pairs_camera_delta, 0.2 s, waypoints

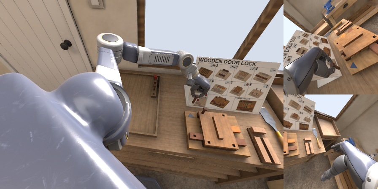R 543 186 252, 0 65 76, 81 -45 38, 96, tips 15 -12 123, 21 106 124, 4 106 125, -13 107 122, -28 104 102. L 294 6 656, 4 66 75, -99 -7 12, 5, tips 15 -33 124, 16 -61 125, 7 -45 63, -10 -42 57, -21 -41 51. Base. Head 54 49. Camera 643, 0 -65 -76

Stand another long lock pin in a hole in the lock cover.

R: position x=+0 y=+0 z=+0 thumb thumb_x=+0 thumb_y=+0 thumb_z=+0 | L: position x=+56 y=+20 z=-18 rotation rx=+0.1 ry=+0.2 rz=-0.3 grip=-5 thumb thumb_x=+1 thumb_y=-9 thumb_z=-3 index index_x=+1 index_y=+9 index_z=-3 middle middle_x=+0 middle_y=+0 middle_z=+1 ring ring_x=+0 ring_y=-1 ring_z=-1 little little_x=+0 little_y=-1 little_z=+0 | base forward=+0 left=+0 turn_left=+0.0 | head pan=-0.2 tilt=+0.0
